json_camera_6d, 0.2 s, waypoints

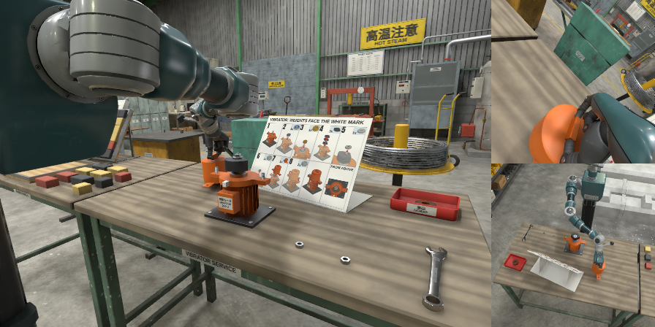R -121 -18 1086, 4 97 23, 31 -23 92, 22, tips 17 21 107, 17 71 108, 7 45 62, -10 42 56, -22 41 51. Base. Camera 1190, -4 -97 -23
{"arm": {"position": [-0.121, -0.018, 1.086], "rotation": [-0.950, -0.037, 0.311, 0.311, -0.231, 0.922], "gripper": 0.022, "thumb": [0.017, 0.021, 0.107], "index": [0.017, 0.071, 0.108], "middle": [0.007, 0.045, 0.062], "ring": [-0.010, 0.042, 0.056], "little": [-0.022, 0.041, 0.051]}, "base": [0.000, 0.000, 0.000]}

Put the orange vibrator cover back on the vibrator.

{"arm": {"position": [-0.120, -0.031, 1.081], "rotation": [-0.945, -0.040, 0.323, 0.324, -0.230, 0.918], "gripper": 0.007, "thumb": [0.018, 0.039, 0.100], "index": [0.019, 0.054, 0.100], "middle": [0.007, 0.045, 0.062], "ring": [-0.010, 0.043, 0.056], "little": [-0.022, 0.042, 0.051]}, "base": [0.000, 0.000, 0.000]}
